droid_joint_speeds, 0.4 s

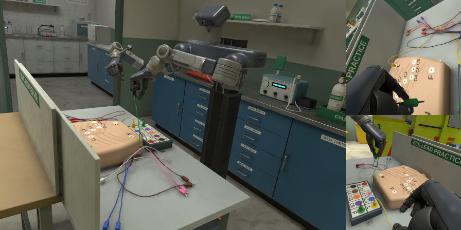R joints 79 70 -56 84 118 -96 -23, 416 -322 258, -19 50 -85, 75 63 20, 11, tips 15 28 124, 15 65 125, 7 44 74, -10 40 66, -21 39 59. L joints 33 105 -81 100 83 -64 20, 496 26 253, 14 12 -98, -65 76 0, 1, tips 16 -35 125, 17 -57 126, 7 -45 63, -10 -43 56, -22 -42 51. Torso joints 543. Base. Camera 1071 1078 590, -57 -76 -33, -82 57 10

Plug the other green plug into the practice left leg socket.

[0.00, 0.00, 0.00, 0.00, 0.00, 0.00, 0.00, 0.88, 0.000, 0.000, 0.000, 0.000, 0.000, 0.000, 0.000, 0.000, 0.000, 0.000, 0.000, 0.000, 0.000, 0.000, 0.000, -1.47, 0.07, -0.70, -0.70, -0.96, -0.75, 0.88, 1.00, 0.000, 0.000, 0.000, 0.000, 0.000, 0.000, 0.000, 0.000, 0.000, 0.000, 0.000, 0.000, 0.000, 0.000, 0.000, 0.000, 0.000, 0.000, 0.000]
